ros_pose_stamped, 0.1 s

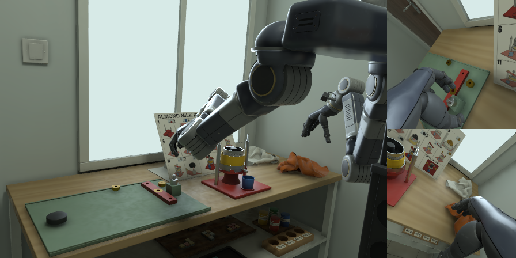R 416 -348 222, 0 0 -100, 100 0 0, 96, tips 15 -12 123, 21 106 124, 4 106 125, -13 107 122, -28 104 102. L 585 150 153, -1 0 -100, -39 -92 0, 52, tips 15 -13 125, 23 -80 125, 6 -80 125, -10 -40 67, -21 -39 60. Base. Camera -409 696 452, 85 -49 -18, -49 -87 6
right_pose: {position: {x: 0.4155, y: -0.3477, z: 0.2219}, orientation: {x: -0.707, y: -0.707, z: 0.001, w: 0.001}}
right_gripper: {position: 0.0960}
right_thumb: {thumb_x: 0.0150, thumb_y: -0.0120, thumb_z: 0.1231}
right_index: {index_x: 0.0211, index_y: 0.1056, index_z: 0.1242}
right_middle: {middle_x: 0.0039, middle_y: 0.1063, middle_z: 0.1253}
right_ring: {ring_x: -0.0125, ring_y: 0.1067, ring_z: 0.1216}
right_little: {little_x: -0.0282, little_y: 0.1044, little_z: 0.1022}
left_pose: {position: {x: 0.5847, y: 0.1500, z: 0.1526}, orientation: {x: 0.980, y: -0.200, z: -0.005, w: 0.000}}
left_gripper: {position: 0.0518}
left_thumb: {thumb_x: 0.0151, thumb_y: -0.0133, thumb_z: 0.1247}
left_index: {index_x: 0.0234, index_y: -0.0799, index_z: 0.1253}
left_middle: {middle_x: 0.0063, middle_y: -0.0803, middle_z: 0.1250}
left_ring: {ring_x: -0.0100, ring_y: -0.0403, ring_z: 0.0666}
left_little: {little_x: -0.0215, little_y: -0.0391, little_z: 0.0598}
base: {forward: 0.0000, left: 0.0000, turn_left: 0.000}

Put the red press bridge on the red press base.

right_pose: {position: {x: 0.4156, y: -0.3477, z: 0.2219}, orientation: {x: -0.707, y: -0.707, z: 0.001, w: 0.001}}
left_pose: {position: {x: 0.5855, y: 0.1895, z: 0.1210}, orientation: {x: 0.994, y: -0.105, z: -0.005, w: 0.001}}
left_gripper: {position: 0.0522}
left_thumb: {thumb_x: 0.0153, thumb_y: -0.0129, thumb_z: 0.1248}
left_index: {index_x: 0.0234, index_y: -0.0804, index_z: 0.1253}
left_middle: {middle_x: 0.0063, middle_y: -0.0808, middle_z: 0.1250}
left_ring: {ring_x: -0.0100, ring_y: -0.0404, ring_z: 0.0668}
left_little: {little_x: -0.0212, little_y: -0.0397, little_z: 0.0592}
base: {forward: -0.0001, left: 0.0001, turn_left: 0.000}
